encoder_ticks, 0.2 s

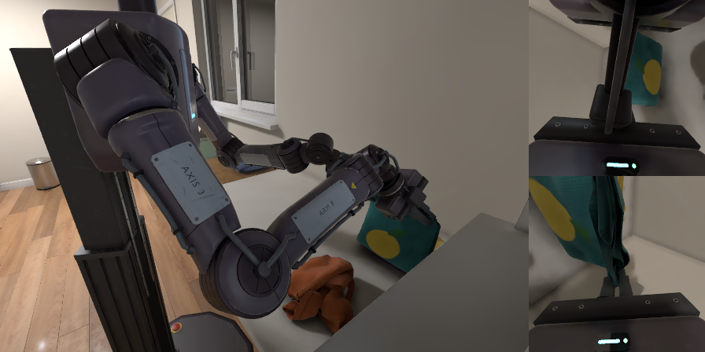R joints 30 30 -39 96 -8 -67 -53, 660 -181 993, 75 -14 -65, 66 30 69, 7. L joints 28 7 -54 93 23 -67 -42, 602 -53 994, 75 -14 -65, -65 -29 -70, 9. Torso joints 809. Base. Camera 211 -591 1305, 14 91 -39, 99 -16 -1
2384,2392,1600,3145,1952,1280,1446,7,2363,2123,1438,3110,2308,1286,1566,9,809,0,0,2048

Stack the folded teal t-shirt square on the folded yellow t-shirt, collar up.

2403,2374,1591,3112,1950,1283,1442,5,2351,2112,1474,3094,2276,1303,1564,7,809,0,0,2048
